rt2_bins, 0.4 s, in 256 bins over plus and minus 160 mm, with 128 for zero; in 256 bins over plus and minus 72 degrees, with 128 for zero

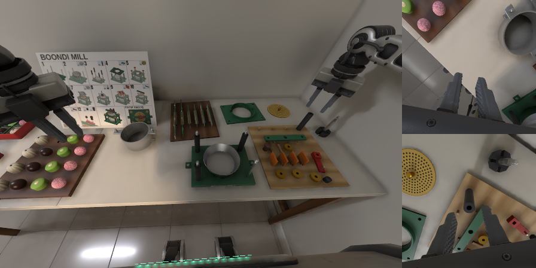R 502 -462 984, 0 0 -100, -75 -66 0, 38. L 341 290 1061, 0 0 -100, 57 -82 0, 22. Base. Camera 118 -4 1295, 66 -4 -75, -6 -100 0

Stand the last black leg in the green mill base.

0 128 128 107 128 128 128 167 128 128 128 128 128 128 204 128 128 128
